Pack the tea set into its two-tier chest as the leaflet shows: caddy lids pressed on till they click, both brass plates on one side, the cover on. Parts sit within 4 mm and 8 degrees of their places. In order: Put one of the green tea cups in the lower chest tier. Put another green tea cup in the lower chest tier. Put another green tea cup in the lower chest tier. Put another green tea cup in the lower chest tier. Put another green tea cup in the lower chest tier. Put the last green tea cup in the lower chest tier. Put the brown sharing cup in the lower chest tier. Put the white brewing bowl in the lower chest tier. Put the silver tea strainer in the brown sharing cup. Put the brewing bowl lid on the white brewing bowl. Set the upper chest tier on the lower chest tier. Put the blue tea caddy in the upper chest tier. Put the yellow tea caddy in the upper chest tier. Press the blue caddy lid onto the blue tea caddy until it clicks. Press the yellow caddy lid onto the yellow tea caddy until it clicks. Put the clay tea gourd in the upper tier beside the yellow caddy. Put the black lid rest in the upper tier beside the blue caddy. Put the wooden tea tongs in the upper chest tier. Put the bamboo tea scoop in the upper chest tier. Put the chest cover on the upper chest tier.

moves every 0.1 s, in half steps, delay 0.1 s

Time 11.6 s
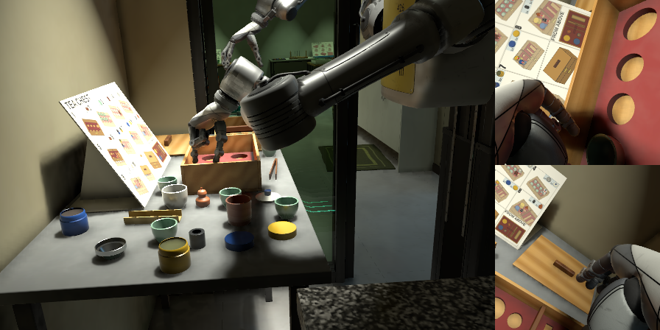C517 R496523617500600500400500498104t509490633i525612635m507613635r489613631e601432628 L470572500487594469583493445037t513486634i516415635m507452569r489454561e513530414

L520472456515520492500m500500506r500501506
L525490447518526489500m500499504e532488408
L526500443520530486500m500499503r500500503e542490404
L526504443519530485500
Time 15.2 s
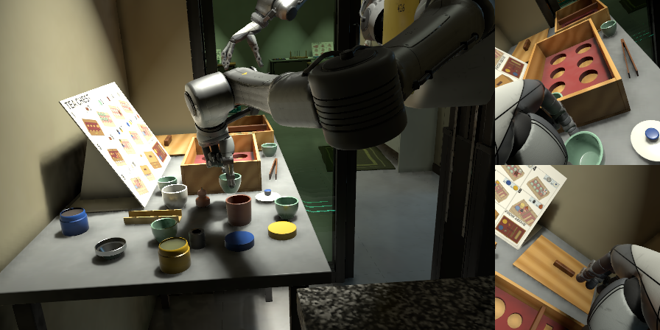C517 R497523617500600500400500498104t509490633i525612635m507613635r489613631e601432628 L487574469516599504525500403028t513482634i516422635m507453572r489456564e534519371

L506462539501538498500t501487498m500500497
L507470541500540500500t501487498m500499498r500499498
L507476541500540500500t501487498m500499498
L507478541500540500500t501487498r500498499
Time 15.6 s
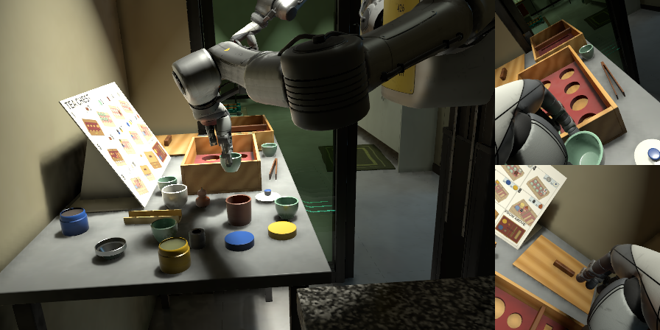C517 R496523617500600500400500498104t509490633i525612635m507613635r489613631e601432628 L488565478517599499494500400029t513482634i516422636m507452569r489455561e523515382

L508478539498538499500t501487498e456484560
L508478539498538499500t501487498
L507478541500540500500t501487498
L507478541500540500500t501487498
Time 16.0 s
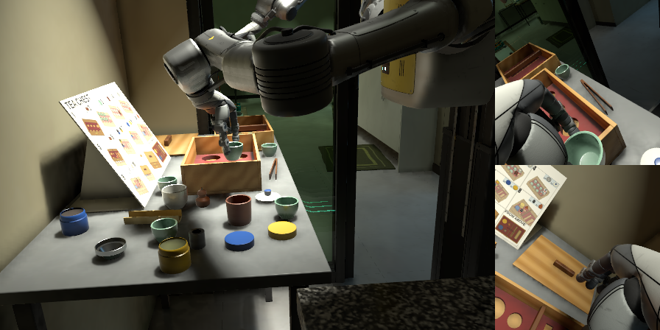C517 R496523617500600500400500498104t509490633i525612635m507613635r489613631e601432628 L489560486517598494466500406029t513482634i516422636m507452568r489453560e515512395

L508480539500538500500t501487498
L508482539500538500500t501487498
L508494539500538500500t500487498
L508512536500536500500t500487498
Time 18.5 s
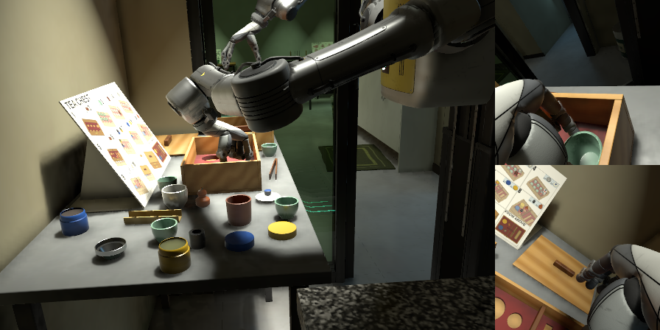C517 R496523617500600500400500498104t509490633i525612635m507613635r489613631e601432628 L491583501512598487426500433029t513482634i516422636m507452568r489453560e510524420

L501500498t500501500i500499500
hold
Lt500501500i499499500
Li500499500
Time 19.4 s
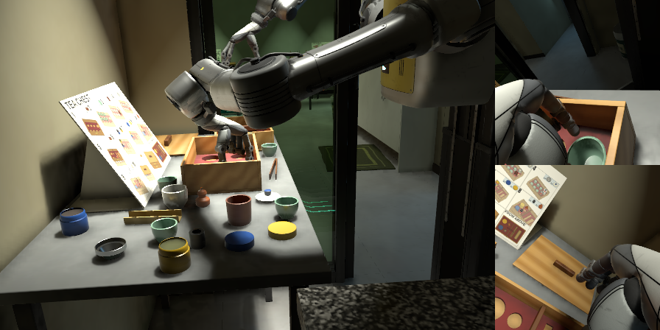C517 R496523617500600500400500498104t509490633i525612635m507613635r489613631e601432628 L491576501512598487426500433038t512488634i516414636m507453572r489455564e509520418

L489444470502482501500t500501500i501497500m499500506
L481464455505472504500t500501500i500497500m499501505r500500503
L476482442506466505500r500500502
L474492438506462505500m500500501
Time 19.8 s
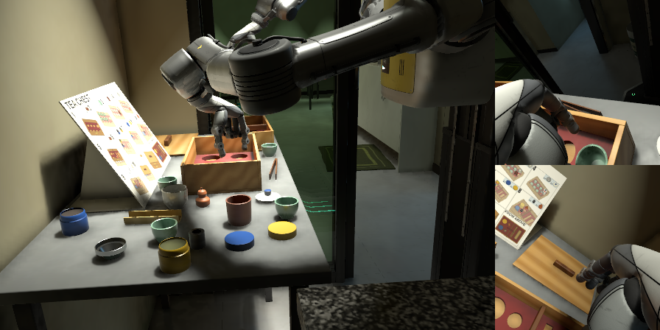C517 R497523617500600500400500498104t509490633i525612635m507613635r489613631e601432628 L489566496511599490435499424040t512488634i516411636m506453579r489457570e510515410

L474498438505462507500
L474502438505462507500
L474502438505460507500
L476504436502460507500
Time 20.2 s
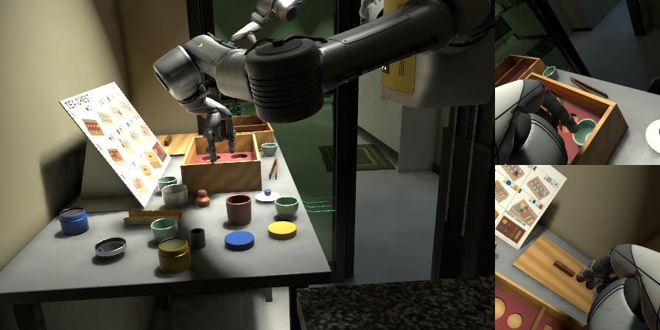C517 R497523617500600500400500498104t509490633i525612635m507613635r489613631e601432628 L482566482508600497462500408040t512488634i516410636m506453580r489457571e519516390

L476504436501462508500e537492439
L474504438502462510500
L476506439502460510500
L476504439501460508500
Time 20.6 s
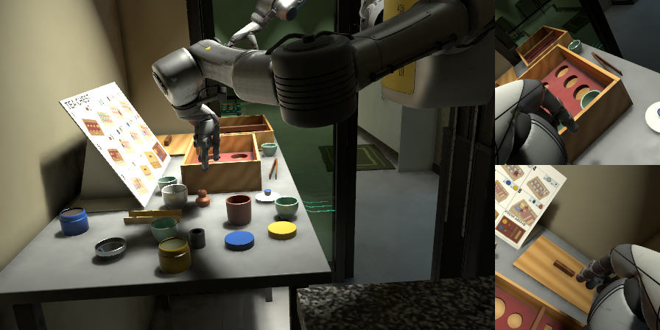C517 R497523617500600500400500498104t509490633i525612635m507613635r489613631e601432628 L476567470503600499486500401040t512488634i516410636m506453580r489457571e525515380

L476504439501462508500
L473504439501462508500
L475506441499462510500
L476506439498462509500
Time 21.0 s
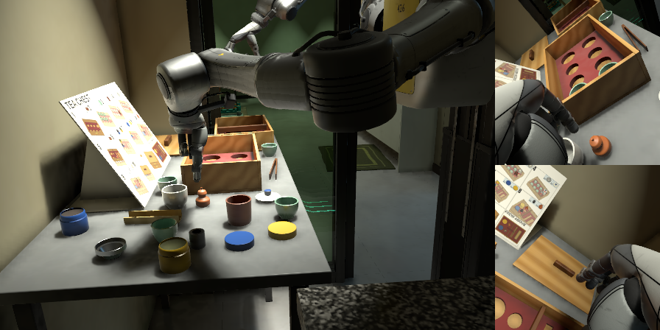C517 R497523617500600500400500498104t509490633i525612635m507613635r489613631e601432628 L470568458497600500515500401040t512488634i516410636m506453580r489457571e534515370

L476504439498462509500
L475504441498460509500
L475506441495460509500
L475506441495462509500
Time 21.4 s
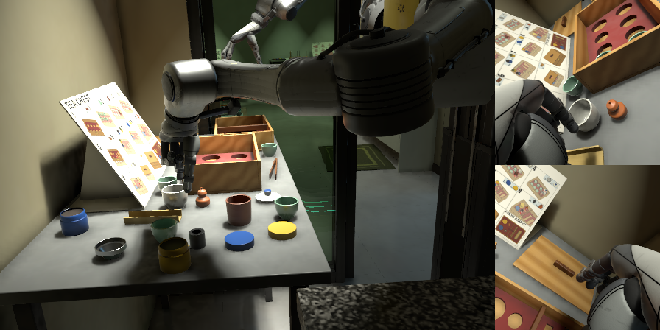C517 R497523617500600500400500498104t509490633i525612635m507613635r489613631e601432628 L464569444492600496546500411040t512488634i516410636m506453580r489457571e543515362

L475508441493462508500
L475510444493462508500
L480512456495470506500
L486512467496478505500
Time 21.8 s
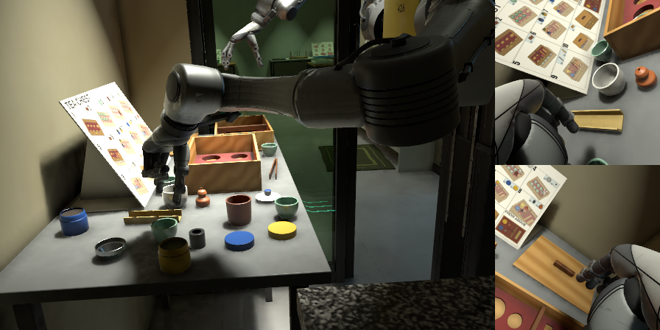C517 R497523617500600500400500498104t509490633i525612635m507613635r489613631e601433628 L458571431489599490568500427040t512488634i516410636m506453580r489457571e547518360

L493508483497488503500
hold
hold
hold
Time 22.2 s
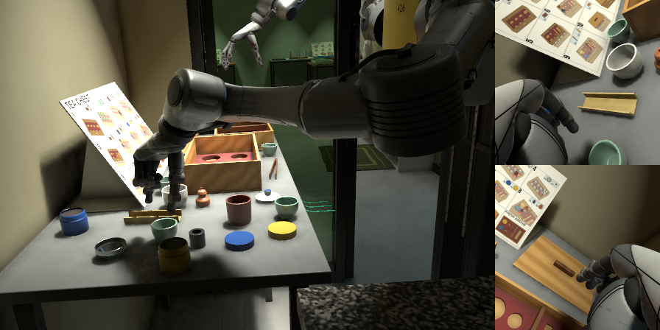C517 R496523617500600500400500498104t509490633i525612635m507613635r489613631e601433628 L456573428488599488573500432040t512488634i516410636m506453580r489457571e547520360

hold
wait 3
L503514500
L503530500
L503544500
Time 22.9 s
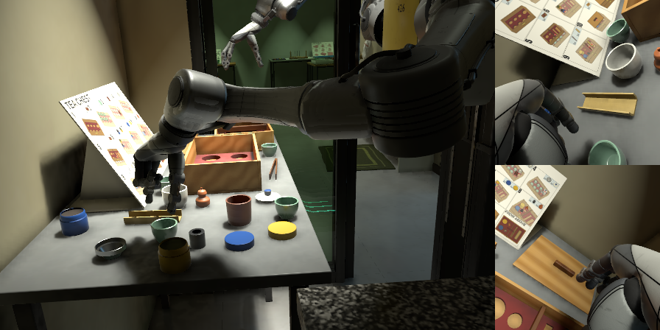C517 R497523617500600500400500498104t509490633i525612635m507613635r489613631e601433628 L456575429488599487573500432040t512488634i516410636m506453580r489457571e548522361

L501548498i500501500
L503542497t500497500i500504500
L503526500t501493500i500507500
L501512498t501490500i500510500
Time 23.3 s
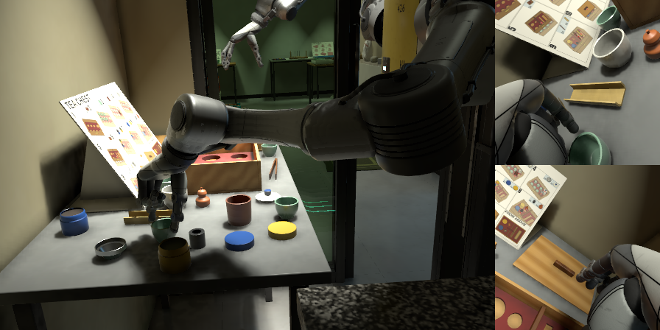C517 R496523617500600500400500498104t509490633i525612635m507613635r489613631e601433628 L456584428488599488573500432039t512488634i516411636m506453580r489457571e548526362

Lt501492500i500505500
Lt501494500i500506500
L503498500t500501500i501506499
Lt499496499i501511498m500500497r500500497
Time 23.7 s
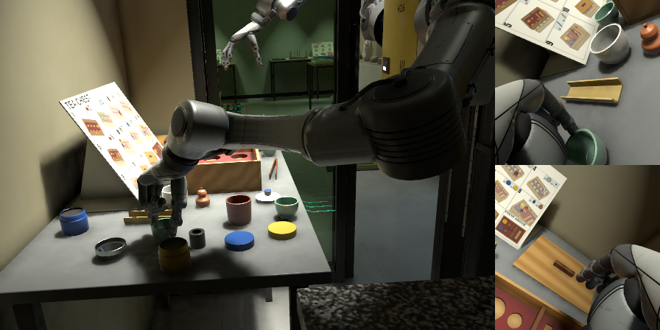C517 R497523617500600500400500498104t509490633i525612635m507613635r489613631e601433628 L456585428488598487573500432029t513481634i516418636m506453580r489457571e549527362

Lt500491498i502514497
L503496500t500488498i501511498m500500496r500500497
L503484500t501485498i501512498m500500497r500500497
L502468504t501486498m500500497r500500497
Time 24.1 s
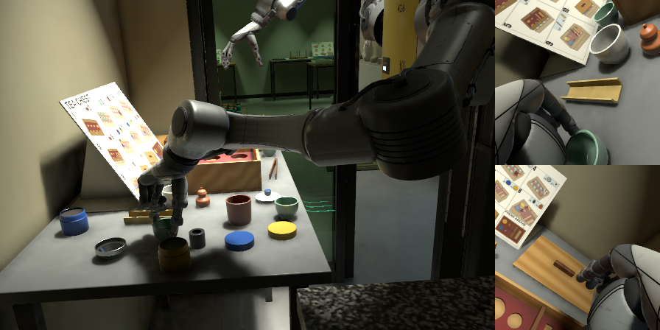C517 R496523617500600500400500498104t509490633i525612635m507613635r489613631e601433628 L456585428488598487573500432029t513482634i517421635m507453576r489457568e549527362

L505458525500498500500t501486498m500500497r500500497e483482504
L509454550500496500500t501487498i501513498m500500497r500499497
L511456579500496500500t501487498m500500497r500499497
L515460595500494500500t501487498m500500497r500499497
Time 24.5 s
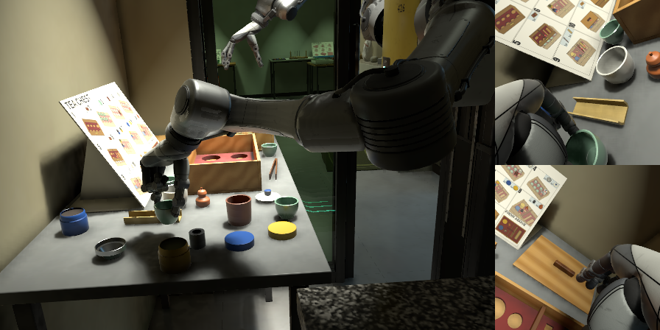C517 R497523617500600500400500498104t509490633i525612635m507613635r489613631e601433628 L458576438488598487575500434028t513481634i516421635m507453572r489456564e544525365

L517464605500494500500t501487498m500500497r500499497
L517466605500494500500t501487498m500499497
L517468605500494500500t501487498r500499499
L516466604500496500500t501487498r500498499
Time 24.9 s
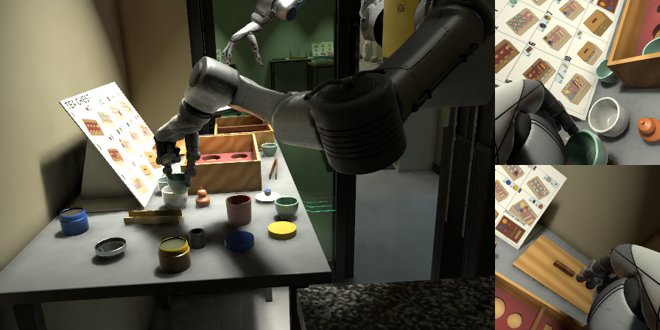C517 R496523617500600500400500498104t509490633i525612635m507613635r489613631e601433628 L460569458489598487578500437029t513481634i516421635m507452569r489455561e536528373

L517468605500496500500t501487498
L518468604500494500500t501487498
L517468605500494500500t501487498e446498586
L516468604500494500500t501487498e448492590
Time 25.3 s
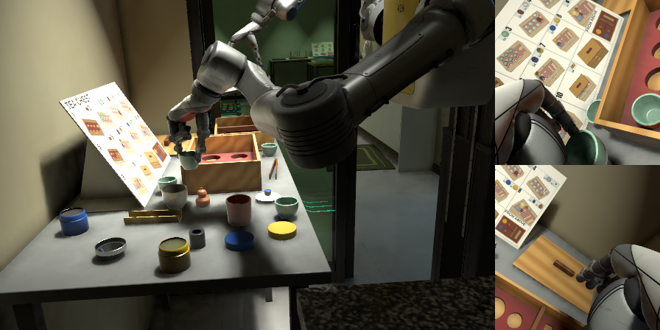C517 R496523617500600500400500498104t509490633i525612635m507613635r489613631e601432628 L464562483490599486580500440029t513481634i516421635m507452568r489453560e522531394

L516470604500494500500t501487498e453494594
L518474604t501487498e458496596
L517488599502496501500t501487498e468500594
L515506590502494501500t501487498
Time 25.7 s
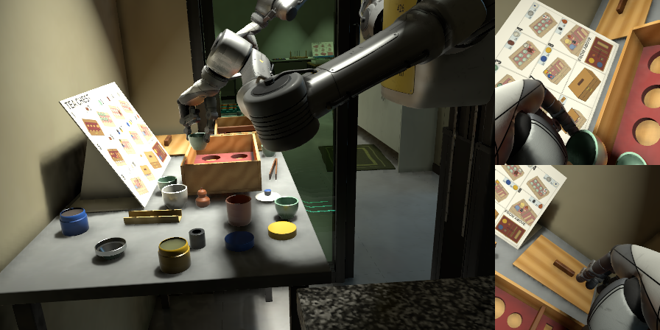C517 R496523617500600500400500498104t509490633i525612635m507613635r489613631e601432628 L467558503491599486582499443029t513481634i516421635m507452568r489453560e515530409

L513536570t501487498
L510558549499498502500t501487498
L507564525t501487498
L505554507502500501500t501487498
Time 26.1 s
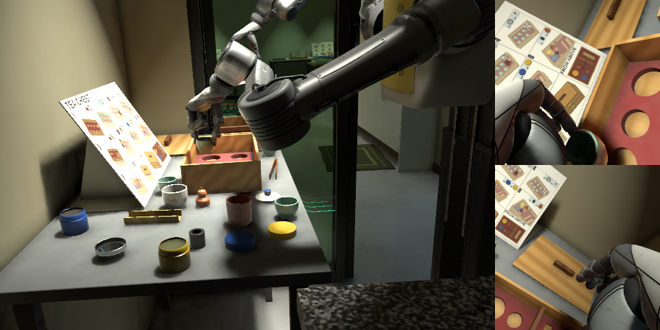C517 R496523617500600500400500498104t509490633i525612635m507613635r489613631e601432628 L469567517491598484584499446029t513481634i516421635m507452568r489453560e513533424

L504532498t501487498
Lt501487498
Lt501487498
L501498498t500487498
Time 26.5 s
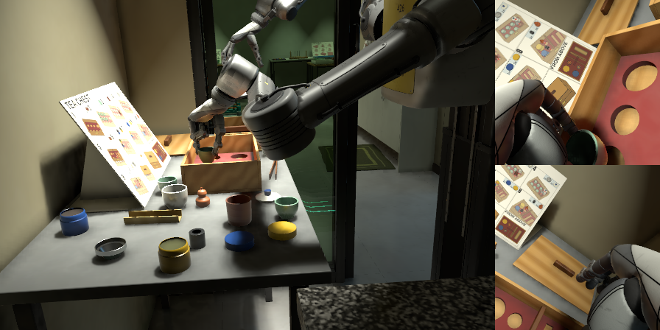C517 R497523617500600500400500498104t509490633i525612635m507613635r489613631e601432628 L469572517490598485584500445029t513481634i516421635m507452568r489453560e515538425

Lt500487498
Lt500487498
L501498496t500487498
Lt500487498
Lt500487498
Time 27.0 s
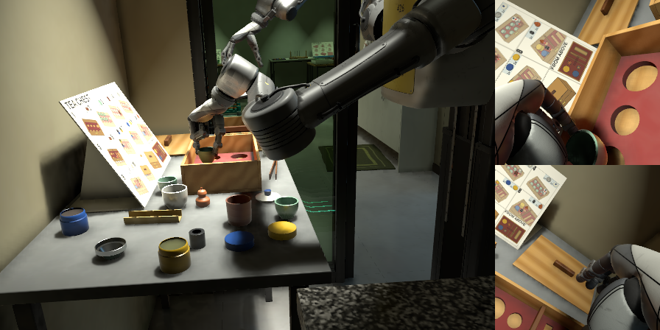C517 R496523617500600500400500498104t509490633i525612635m507613635r489613631e601432628 L469572517490598485584500445029t513481634i516421635m507452568r489453560e515538425

Lt500487498
Lt500487498
Lt500487498
L503506497t500487498
L503524497t500487498
L503536497t500487498
L503538497t500487498e508514499
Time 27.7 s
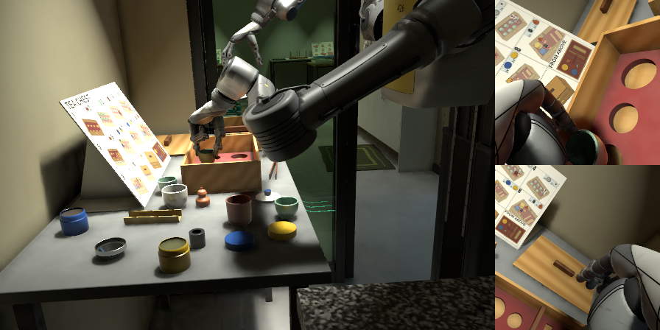C517 R497523617500600500400500498104t509490633i525612635m507613635r489613631e601432628 L469575517491598485584500445029t513481634i516421635m507452568r489453560e516539424

L503534497t500487498
L503526497t500487498
L501514498t500487498
Lt500487498
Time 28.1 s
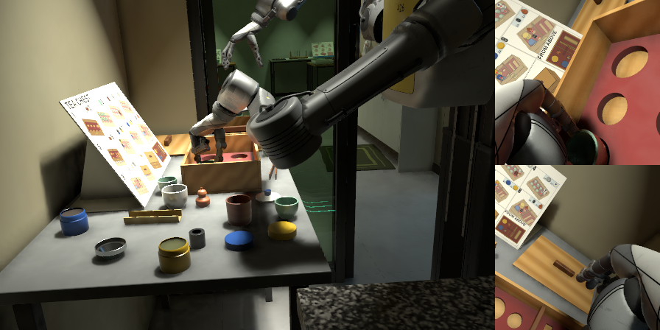C517 R496523617500600500400500498104t509490633i525612635m507613635r489613631e601432628 L469583516491598485584500445029t513481634i516421635m507452568r489453560e518542424

Lt500487498
Lt500487498
Lt500487498
Lt500493499i501507499
L501500498t500499500i500501500
Lt500501500i500499500
hold
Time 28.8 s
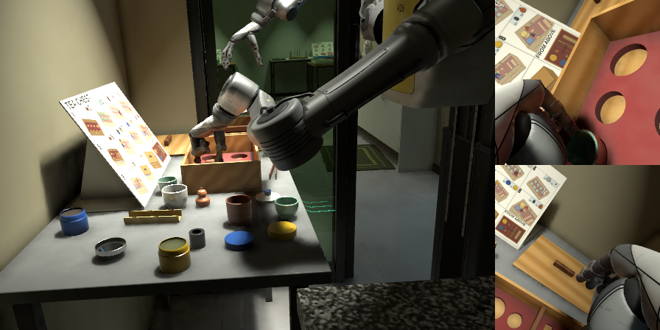C517 R497523617500600500400500498104t509490633i525612635m507613635r489613631e601432628 L469583516490598485584500445031t513483634i516420636m507452568r489453560e518543424

Lt500501500i500499500
Lt500501500i500499500
L503486500t499504500i500495500m500500501
L504462498i500494500m500501506r500502505
L504438495t500502500m500502508
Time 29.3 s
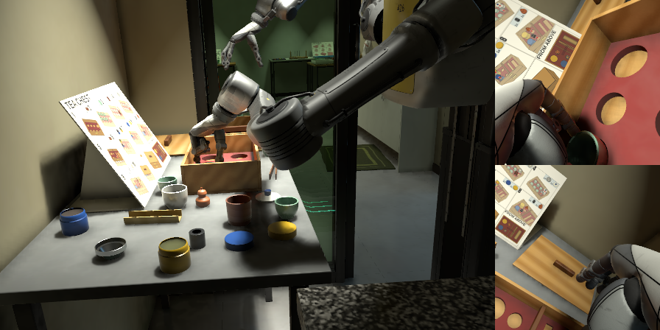C517 R496523617500600500400500498104t509490633i525612635m507613635r489613631e601432628 L469582517491598485584500445035t513485634i516416636m507452569r489453560e518542424

L504424493501500498500i500498500m500501508r500501506
L517432478504506495500t500502500i501497500m500500506r500501506e488468471
L534448452508516494500t500501500m500499504r500501505
L547468427512526492500t500501500r500502504
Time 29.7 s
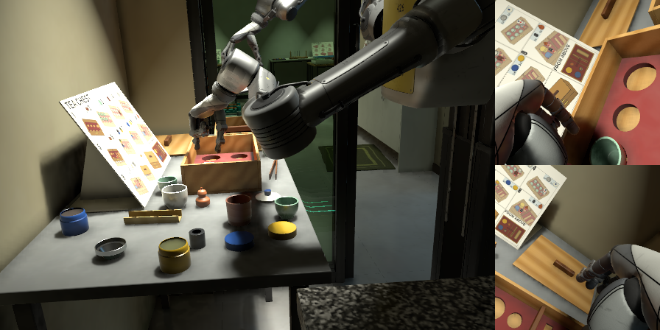C517 R496523617500600500400500498104t509490633i525612635m507613635r489613631e601432628 L473567512492599489581500441039t512488634i516411636m507453579r489456569e516536417

L558486412513530488500
L563496406513532485500m500500501
L566502406514534483500
L565504408513534482500
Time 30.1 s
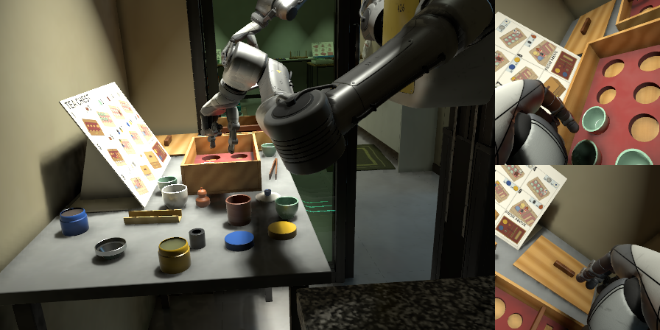C517 R497523617500600500400500498104t509490633i525612635m507613635r489613631e601432628 L485565494499600500565500424040t512488634i517410636m507453580r489457571e526535391

L563506406511534481500
L563506406511534481500
L563506406511534481500
L563504406510534479500
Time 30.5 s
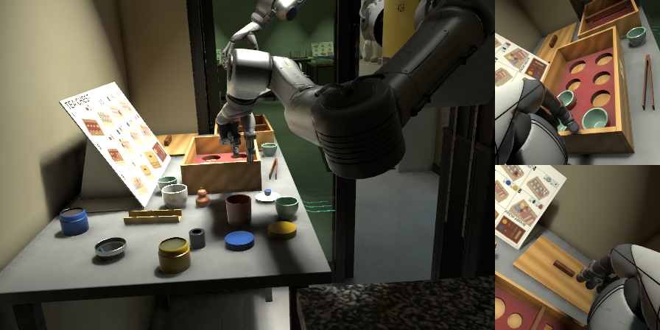C517 R497523617500600500400500498104t509490633i525612635m507613635r489613631e601432628 L499566475512599506544500410040t512488634i517410636m507453580r489457571e540527369

L562506408508534478500
L562508411506532478500
L561514412506532478500
L552520426503528481500
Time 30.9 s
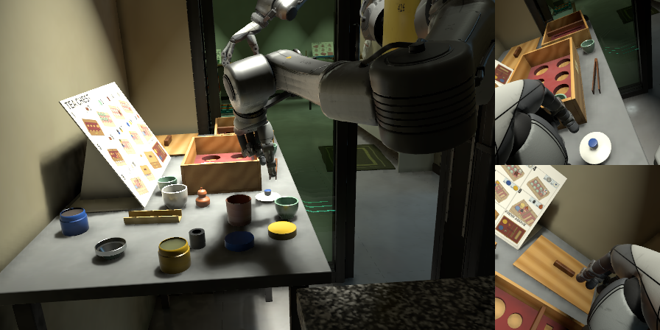C517 R497523617500600500400500498104t509490633i525612635m507613635r489613631e601433628 L512568456527596506522500402040t512488634i517410636m507453580r489457571e552516356

L535528448502520486500
L519526472501510490500
L508514488500504494500
hold
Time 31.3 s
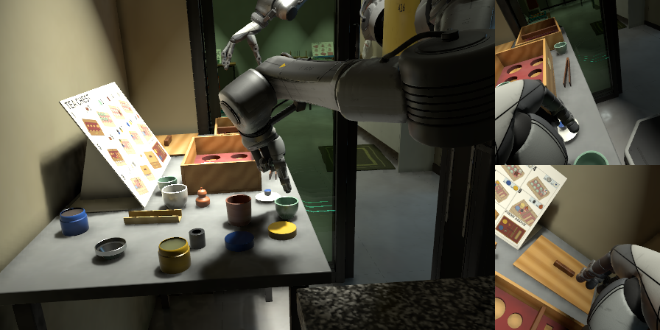C517 R496523617500600500400500498104t509490633i525612635m507613635r489613631e601433628 L517573449534594505513500401040t512488634i517410636m507453580r489457571e556516354

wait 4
L503500500
hold
L503500500
hold
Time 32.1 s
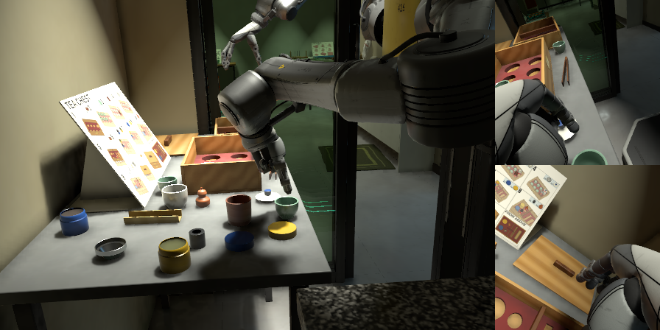C517 R497523617500600500400500498104t509490633i525612635m507613635r489613631e601433628 L517573449534594504513500401040t512488634i517410636m507453580r489457571e556516354

hold
L500514500
L500530500
L503544500
L504548498i500501500
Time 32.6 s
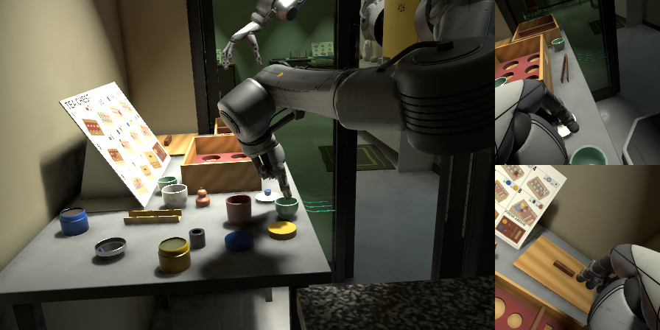C517 R497523617500600500400500498104t509490633i525612635m507613635r489613631e601433628 L517577449534594504513500401040t512488634i517410636m507453580r489457571e555518355

L503540500t501496500i500505500
L501528498t501493500i500508500
L501514498t502490500i500511500
Lt501492500i499505500
